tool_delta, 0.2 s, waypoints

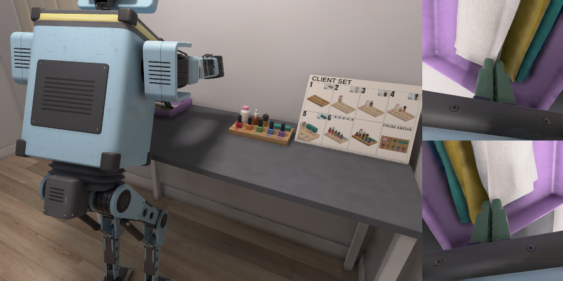R -229 468 1354, 21 88 43, 38 -48 79, 2. L -417 465 1456, 22 87 43, -39 49 -78, 2. Base. Camera 1314, 0 45 89, 100 -1 0

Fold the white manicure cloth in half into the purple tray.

R500492502500500500498 L500508502500500500498
